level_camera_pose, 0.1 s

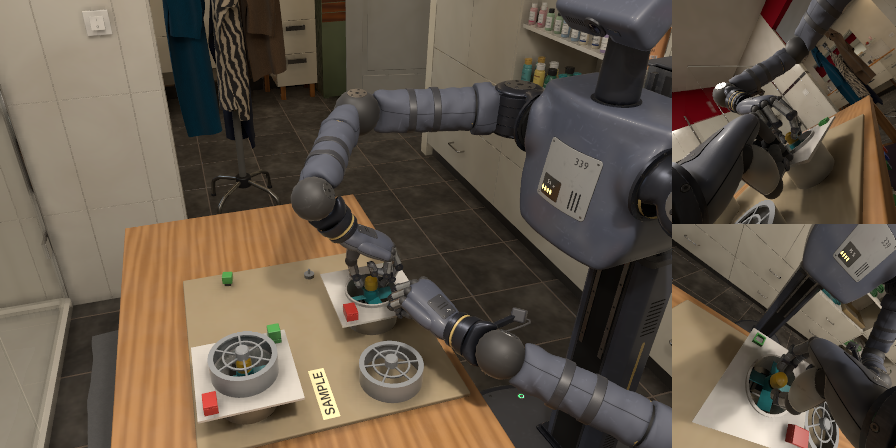R 55 655 870, 1 100 0, 98 -1 21, 29, tips 15 25 124, 24 69 125, 6 69 125, -10 40 66, -22 39 59. L 105 672 815, -51 64 58, 43 77 -47, 0, tips 21 -43 81, 18 -43 123, 6 -44 74, -10 -40 66, -22 -39 60. Base. Camera 757, -1 52 85, 100 2 0
R514664468501600500598499521029t500500500i500500500m500500500r500500500l500500500 L526668454449564558543577453000t500500500i500500500m500500500r500500500l500500500 B500500500

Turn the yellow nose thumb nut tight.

R513664468500600500598500522029t500501499 L526669454449564557543577452000t500498500i499503498m500500501r500500499
